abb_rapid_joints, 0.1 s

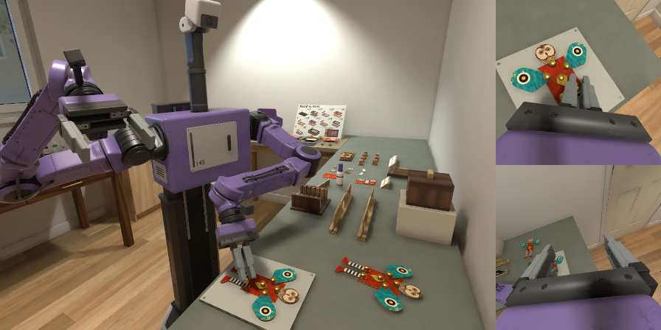R joints 142 106 83 136 61 89 -1, 430 -371 383, 87 11 -48, 13 -99 -1, 94. L joints 71 1 88 95 0 94 51, 484 -159 44, 64 -23 -73, -33 -94 0, 12. Torso joints 690. Base. Camera 897 -481 472, -74 60 -29, 64 77 -4
T_ROB_R: MoveAbsJ [142.4,106.3,83.3,135.5,60.7,89.0,-0.7], vmax, fine, tool0;
T_ROB_R: g_MoveTo 94.0;
T_ROB_L: MoveAbsJ [71.1,1.5,88.1,94.9,0.5,94.4,50.8], vmax, fine, tool0;
T_ROB_L: g_MoveTo 11.6;
Set_torso [689.5];
Set_base [0.0,0.0,0.0];

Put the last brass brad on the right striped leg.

T_ROB_L: MoveAbsJ [70.8,1.4,87.9,94.7,0.3,94.0,51.0], vmax, fine, tool0;
T_ROB_L: g_MoveTo 0.0;
Set_base [-0.1,0.0,0.0];
